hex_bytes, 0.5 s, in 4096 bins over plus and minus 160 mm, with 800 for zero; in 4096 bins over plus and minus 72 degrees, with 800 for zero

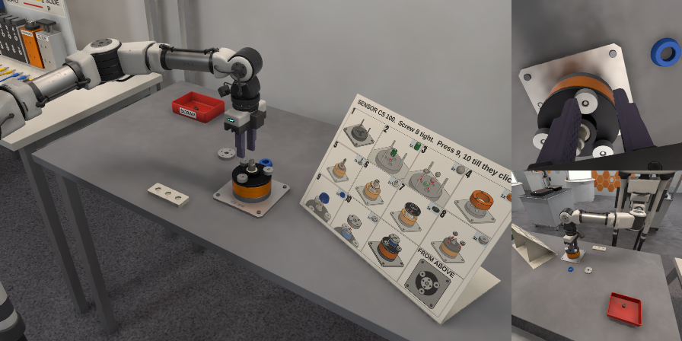R -23 589 954, 0 100 0, 59 0 81, 32. Base. Camera 693, 0 57 82, 100 0 0

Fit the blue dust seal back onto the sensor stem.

7EFB279648047FD158860800800800
